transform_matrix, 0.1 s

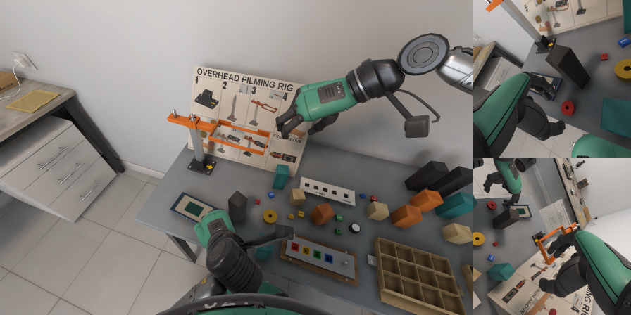R 425 -181 264, 33 3 -94, -1 100 3, 48, tips 15 16 124, 23 78 126, 6 79 125, -10 40 66, -21 40 59. L 266 10 68, 0 0 -100, -95 -32 0, 48, tips 15 -16 124, 23 -78 126, 6 -78 125, -10 -41 66, -22 -40 59. Base. Head -5 46. Camera 115 -7 564, 63 -6 -78, -9 -100 1
right matrix: -0.943 -0.008 0.333 0.425 0.004 0.999 0.035 -0.181 -0.333 0.034 -0.942 0.264; gripper: 0.048; thumb: 0.015 0.016 0.124; index: 0.023 0.078 0.126; middle: 0.006 0.079 0.125; ring: -0.010 0.040 0.066; little: -0.021 0.040 0.059
left matrix: 0.324 -0.946 -0.005 0.266 -0.946 -0.324 0.003 0.010 -0.004 0.003 -1.000 0.068; gripper: 0.048; thumb: 0.015 -0.016 0.124; index: 0.023 -0.078 0.126; middle: 0.006 -0.078 0.125; ring: -0.010 -0.041 0.066; little: -0.022 -0.040 0.059
base: 0.000 0.000 0.000
head: -0.089 0.804

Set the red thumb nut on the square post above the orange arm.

right thumb: 0.015 0.015 0.124; ring: -0.010 0.040 0.065
left matrix: 0.324 -0.946 -0.004 0.268 -0.946 -0.324 0.003 0.009 -0.004 0.003 -1.000 0.062; index: 0.023 -0.079 0.126; little: -0.022 -0.040 0.060
